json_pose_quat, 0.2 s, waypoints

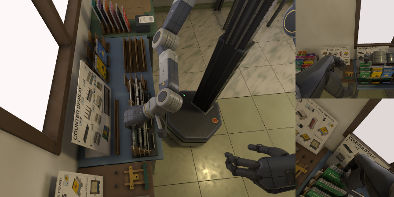R 638 -17 1036, 9 -7 -99, 76 -64 11, 0, tips 15 37 124, 16 56 126, 7 45 62, -10 43 56, -21 40 54. L 531 308 1286, -13 -55 -83, -93 34 -9, 57, tips 15 -11 124, 24 -82 125, 6 -83 125, -10 -40 66, -22 -39 60. Base. Camera 768 221 1750, -33 -36 -87, -72 69 -1
{"right": {"position": [0.638, -0.017, 1.036], "rotation": [0.052, 0.905, 0.422, 0.024], "gripper": 0.000, "thumb": [0.015, 0.037, 0.124], "index": [0.016, 0.056, 0.126], "middle": [0.007, 0.045, 0.062], "ring": [-0.010, 0.043, 0.056], "little": [-0.021, 0.040, 0.054]}, "left": {"position": [0.531, 0.308, 1.286], "rotation": [0.216, 0.536, -0.791, 0.201], "gripper": 0.057, "thumb": [0.015, -0.011, 0.124], "index": [0.024, -0.082, 0.125], "middle": [0.006, -0.083, 0.125], "ring": [-0.010, -0.040, 0.066], "little": [-0.022, -0.039, 0.060]}, "base": [0.000, 0.000, 0.000]}

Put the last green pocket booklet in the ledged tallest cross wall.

{"right": {"position": [0.637, -0.017, 1.022], "rotation": [0.052, 0.905, 0.422, 0.026], "thumb": [0.017, 0.049, 0.120], "index": [0.018, 0.043, 0.121], "middle": [0.007, 0.044, 0.063]}, "left": {"position": [0.531, 0.309, 1.286], "little": [-0.021, -0.039, 0.060]}}
